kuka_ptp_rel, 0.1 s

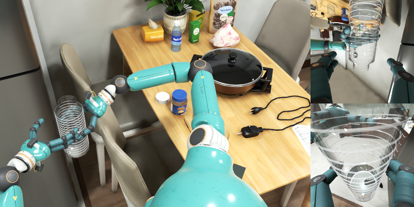R joints 71 93 -50 111 -29 30 -152, 543 -181 1050, 42 84 -34, 90 -44 1, 83, tips 0 -52 145, 12 48 147, -12 49 147. L joints 81 33 -29 89 -69 51 49, 540 -112 1121, 0 -99 -10, 100 0 -1, 120, tips 0 69 146, 12 -68 147, -12 -68 147. Torso joints 423. Camera -60 474 1955, 29 -67 -68, -92 -39 0

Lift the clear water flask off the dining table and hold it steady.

R: GRIP(68.7)
L: PTP_REL {A1 0.94, A2 -1.21, A3 -1.00, A4 -0.69, A5 -1.01, A6 -0.99, A7 0.07}
L: GRIP(114.8)
L: SET_index({index_x 0.0, index_y 3.1, index_z 0.3})
L: SET_middle({middle_x 0.0, middle_y 3.0, middle_z 0.2})
